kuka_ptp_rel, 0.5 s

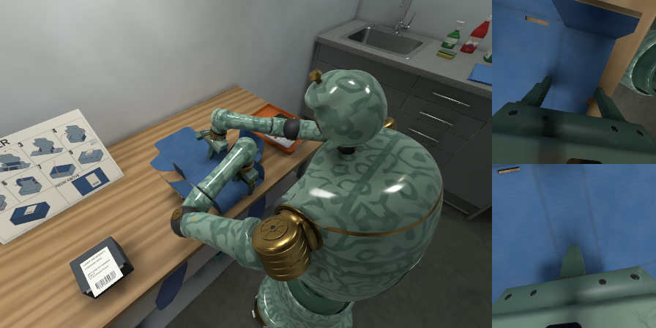R joints 76 3 -56 66 83 -102 -8, 631 22 817, 20 26 -94, 98 -4 19, 0. L joints 73 18 -73 116 115 -138 49, 414 38 815, 6 1 -100, -100 3 -6, 82. Torso joints 217. Base. Camera 31 428 1551, 46 -49 -74, -72 -69 1

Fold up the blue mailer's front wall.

L: PTP_REL {A1 3.69, A2 -0.34, A3 0.82, A4 -1.06, A5 4.88, A6 -1.25, A7 1.18}
L: GRIP(80.2)
